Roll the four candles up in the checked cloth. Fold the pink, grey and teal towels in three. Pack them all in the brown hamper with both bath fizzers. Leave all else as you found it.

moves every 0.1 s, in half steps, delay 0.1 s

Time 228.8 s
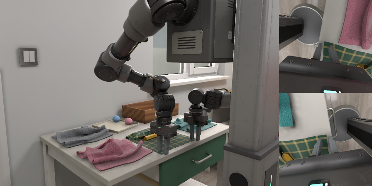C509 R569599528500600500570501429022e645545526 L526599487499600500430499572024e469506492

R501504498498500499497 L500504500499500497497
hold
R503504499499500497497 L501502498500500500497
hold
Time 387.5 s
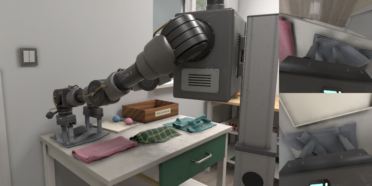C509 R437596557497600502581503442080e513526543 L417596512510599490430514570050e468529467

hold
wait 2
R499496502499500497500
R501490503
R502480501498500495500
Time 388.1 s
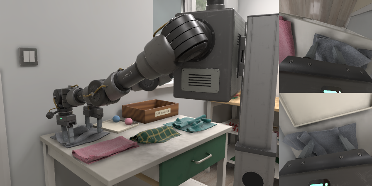C509 R437596557498600502581503442081e513525543 L417596512510599490430514570050e468529467

R507472499496500494500
R506468496
R509478495497500497500
R505488498
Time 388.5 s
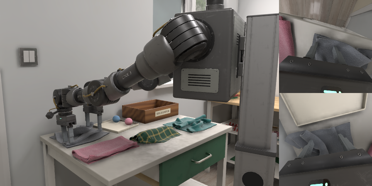C509 R437591557501600500581499442082e513526544 L416596513510599490430514570050e468529467

hold
hold
hold
hold
R499496497500500500460
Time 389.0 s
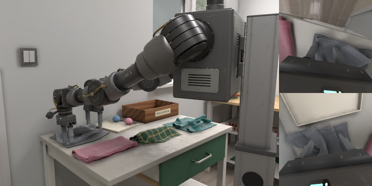C509 R438589557502600499581498442082e513527543 L416596513510599490430514570050e468529467

R499490497498500499460
R499488497496500499460
R501490498496500499460
R507494494497500497466
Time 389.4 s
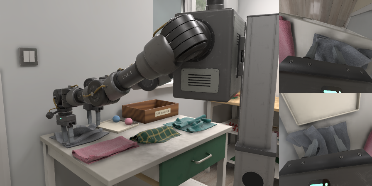C509 R438587557502600497581497442047e513526543 L416596513510599490430514570050e468529467

R512498492495498496500
R515500491497496497500
R515500491497496497500
R513502490
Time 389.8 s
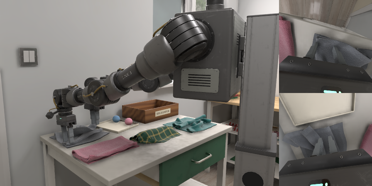C509 R440587555505600495582494443020e514528543 L416596513510599490430514570050e468529467

R511504489498498499500
R510508491
R507510494
R503518497
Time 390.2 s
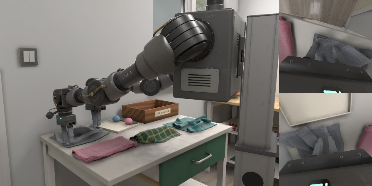C509 R443588553505600494583493444020e516532542 L416596512510599490430514570050e468529467

R501524498
R501526498
R500524500
R499520502
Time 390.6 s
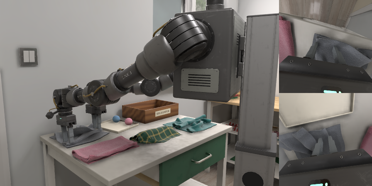C509 R443592553505600494583492444020e516533541 L416596513510599490430514570050e468529467

R497514501
R497506501
hold
hold
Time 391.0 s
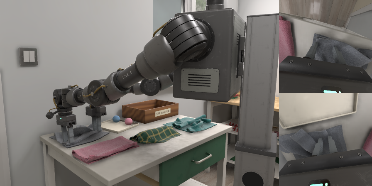C509 R443595553505600494583492444020e516532542 L416596513510599490430514570050e468529467

R499498502500498500518
R497496503
R494496504
R491496505
R488498508
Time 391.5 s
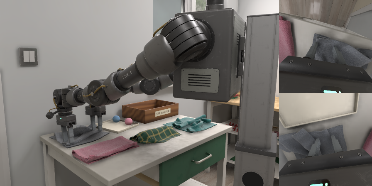C509 R442594554505600494583493445038e515531542 L416596513510599490430514570050e468529467

R485500509502500501500
R491504507
R497508503
R497508501
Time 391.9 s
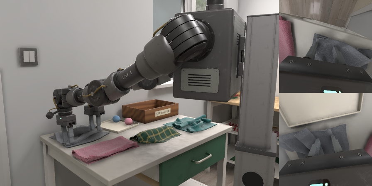C509 R440594555505600495583493445038e512524544 L416596513510599490430514570050e468529467

R498510499
R498508499
R500506500
hold
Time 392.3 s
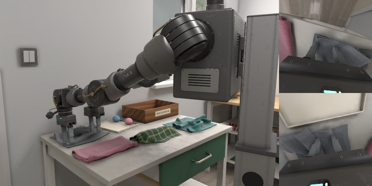C509 R440596555505600495583493445038e511522544 L416596513510599490430514570050e468529467

R500502500
hold
hold
hold
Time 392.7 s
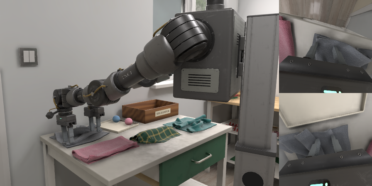C509 R440596555505600495583493445038e511521544 L416596512510599490430514570050e468529467

R500504500
hold
R498504499 L501506498
hold
R500504500
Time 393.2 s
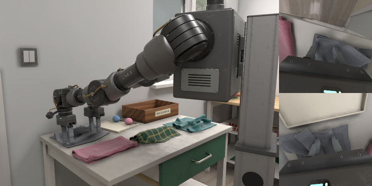C509 R440597555505600495583493445038e510520544 L417596512510599490430514570050e468530467

R500506500 L498506499
hold
hold
hold
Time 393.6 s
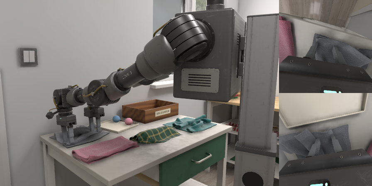C509 R440597555505600495583493445038e510519544 L417596512510599490430514570050e468529467

R500504500500500500497 L498506499500500500497
hold
R500506500500500500497
R500506500500500500497 L500504500500500500497
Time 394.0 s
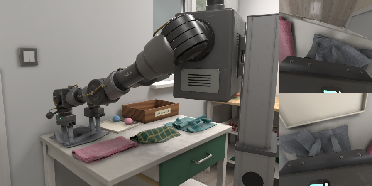C509 R440597555505600495583493445034e510520544 L416596512510599490430514570047e468529467

R500504500500500500497
R500506500500500500497 L500504500500500500497
R499506502500500500497 L500504500
R499504502500500500497 L498504499500500500497
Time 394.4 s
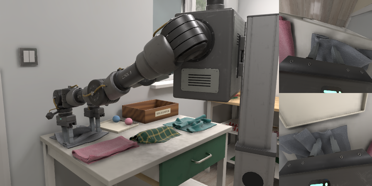C509 R440597555505600495583493445029e510520544 L417597512510599490430514570041e468529467

R497506501500500500497 L497506501
R497506501500500500497 L497504501500500500497
hold
L500506500500500500497
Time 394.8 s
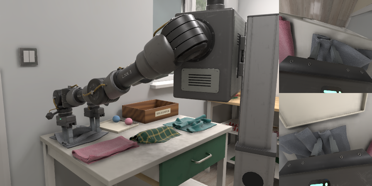C509 R440597555505600495583493445025e509517544 L416597512510599490430514570036e468528467

R500506500
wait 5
R499508502
hold
hold
R499506502500500500497 L499506502500502500497
R497506503502500501500 L497506503502502501500
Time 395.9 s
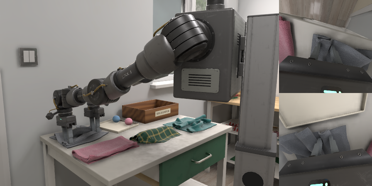C509 R440597555505600495583493445025e509516544 L417597512510599490430514570033e468528467

R495506502503500503500 L496504505502500501497
R494506504505500504500 L493504506504500501500
R494506504505500504497 L493504506503500503497
R497506503503500503500
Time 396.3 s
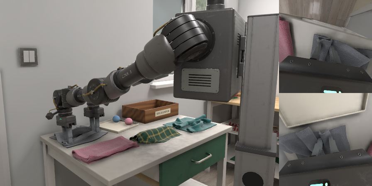C509 R439597555504600496583494445023e509518544 L416597513509599491431513571029e468528467

R499506502501500503497 L497504503500500500497
hold
R499506502500500500497 L499504502500500500497
R499506502
